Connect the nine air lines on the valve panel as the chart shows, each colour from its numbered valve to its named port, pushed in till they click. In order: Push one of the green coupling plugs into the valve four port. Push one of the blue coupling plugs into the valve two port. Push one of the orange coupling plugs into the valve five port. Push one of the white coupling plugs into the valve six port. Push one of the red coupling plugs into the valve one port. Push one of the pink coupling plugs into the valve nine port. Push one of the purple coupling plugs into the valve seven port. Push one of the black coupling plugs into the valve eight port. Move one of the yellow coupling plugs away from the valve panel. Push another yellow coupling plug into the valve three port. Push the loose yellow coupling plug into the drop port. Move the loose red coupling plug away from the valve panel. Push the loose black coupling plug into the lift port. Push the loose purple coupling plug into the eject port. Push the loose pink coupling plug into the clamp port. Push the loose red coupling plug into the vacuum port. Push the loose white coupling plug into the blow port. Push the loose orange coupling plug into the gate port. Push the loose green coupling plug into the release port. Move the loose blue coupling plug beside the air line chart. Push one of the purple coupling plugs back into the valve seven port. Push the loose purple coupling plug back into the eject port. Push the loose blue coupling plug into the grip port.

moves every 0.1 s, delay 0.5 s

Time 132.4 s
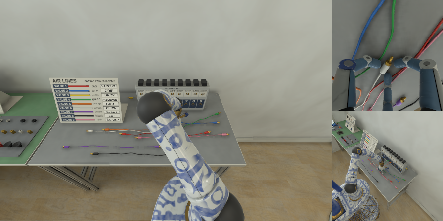C548 R513685374500600500503500400031t500476631i520511633m480511632e493569316 E500548

Ri496497500m504498500
Ri495497500m504498500
Ri495497500m504498500
R500500500i495497500m504498500
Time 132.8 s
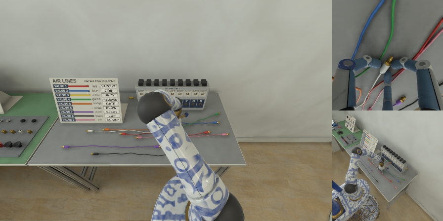C548 R514685374500600500503500400023t500475631i514508633m485509633e493569316 E500548

Ri495497499m504498500
Ri495497499m504497500
Ri497499499m505497499
Ri499500499m506497499
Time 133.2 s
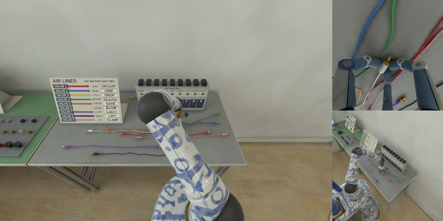C548 R514685374500600500503500400015t500475631i509505633m490506633e493569316 E500548

R500501500m506497499
Rm506497499
Rt500505500i495498497m504498496
R500501500t500507499i492497495m506497494
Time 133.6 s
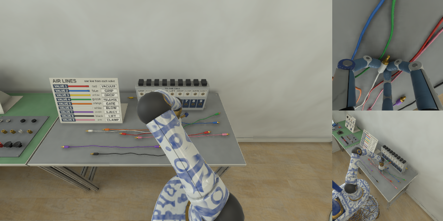C548 R514685374500600500503500400010t500476632i505502634m492504634e493569316 E500548

hold
Rt500507498i491497494m508496494
Rt500506498i492497495m507496495
hold
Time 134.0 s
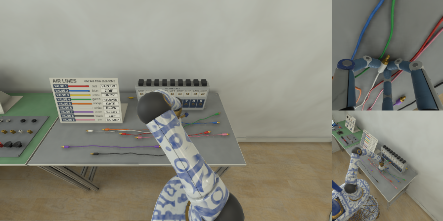C548 R514685374500600500503500400009t500475632i507502634m495503635e493569316 E500548

hold
hold
hold
R500499499500500500500
R500498499
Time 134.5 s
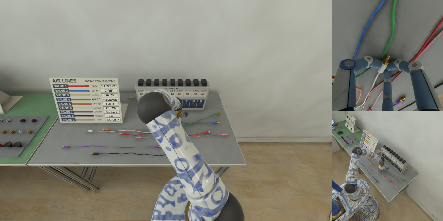C548 R514685374500600500503500400007t500477632i506502633m494503634e493569316 E500548

hold
Rt500505498
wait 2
R503488500
R509478500m508496495
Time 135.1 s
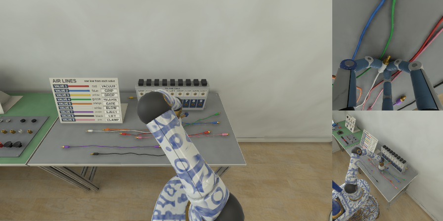C548 R514684374500600500503500400007t500478632i506502633m494503634e493568315 E500548

R522480501
R534489503
R541496504499500500500
R542499503
R542500503
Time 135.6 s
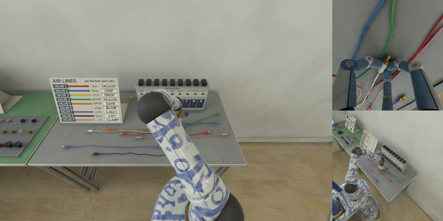C548 R514683373500600500503500400007t500478633i506502633m494503634e493567314 E500548

R542501503
R540506503
R536512503
R523517502
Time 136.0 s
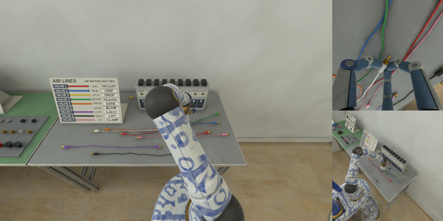C548 R526677374500600500503500400007t500478633i506502634m494503634e499564316 E500548

R510519501
R502512500
hold
R500501500
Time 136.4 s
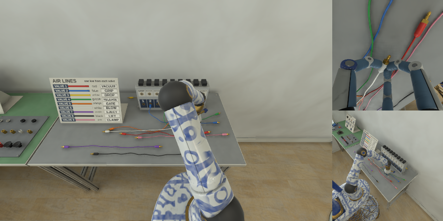C548 R543678376500600499503499400007t500478633i506502634m494503634e508565323 E500548

hold
hold
Rt500503499i498499497m502499496
Rt500501500i507505499m493504498
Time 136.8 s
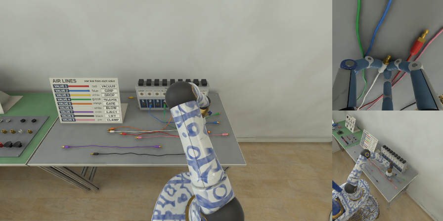C548 R550685376500600499503499400007t500479632i506503634m494503634e512569327 E500548

Rt500499500i513508499m487508498
Ri513508500m487507500
R500500499t500498500i509505500
hold
hold
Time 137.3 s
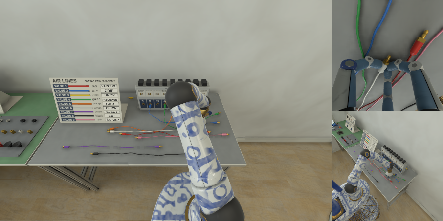C548 R550685376500600500503500400007t500479632i506503634m494503634e512569328 E500548

hold
Rt500501500
R500498500
R499489500500498498500
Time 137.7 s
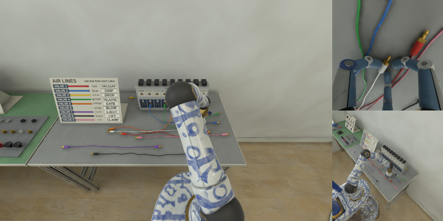C548 R550685376500600499503499400027t500477632i518511632m482511633e512569328 E500548

R498481500499496495500
R496484501498491490500
R495491502496486484500
R494496503495483481500
R493497502496483481500
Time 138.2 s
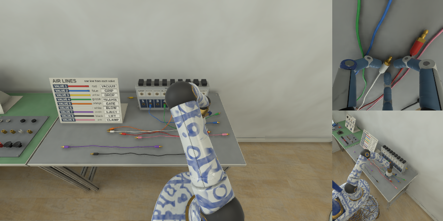C548 R550684376500600499503499400030t500477632i520511632m480511633e512569327 E500548

R493498502496483481500
R494498501496483481500
R494498502496483481500
R495498501496485483500
